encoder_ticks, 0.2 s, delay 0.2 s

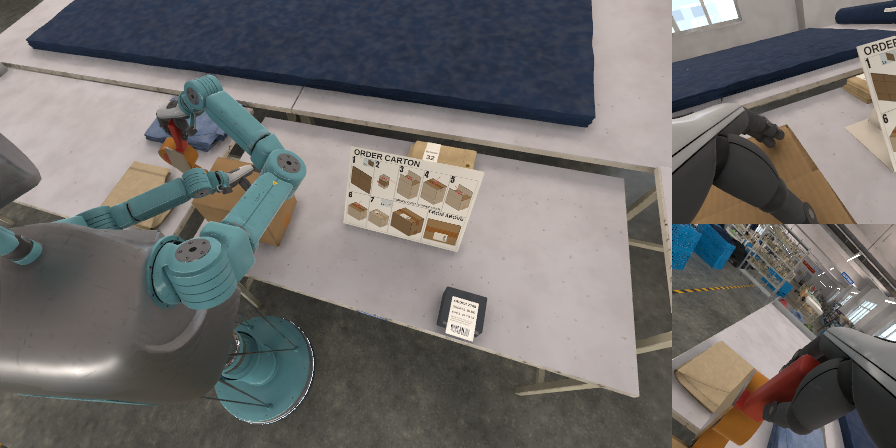R joints 69 18 -54 83 84 -63 -24, 509 40 1198, 5 30 -95, 24 92 30, 16, tips 14 31 125, 20 61 125, 3 62 125. L joints 44 1 -67 76 20 -45 65, 471 -155 979, -6 -51 -86, -97 24 -8, 96, tips 15 14 121, 22 -105 124, 4 -107 125. Torso joints 458. Base. Camera -150 -528 1850, 48 12 -87, 6 -99 -11
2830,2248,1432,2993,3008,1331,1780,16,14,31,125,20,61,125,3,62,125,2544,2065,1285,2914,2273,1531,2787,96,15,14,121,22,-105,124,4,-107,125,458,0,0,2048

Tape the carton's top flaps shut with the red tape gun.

2759,2333,1483,3074,3050,1360,1736,0,16,64,110,20,43,117,4,47,118,2542,2063,1281,2902,2278,1534,2783,96,11,16,120,22,-106,124,1,-104,126,457,0,0,2048
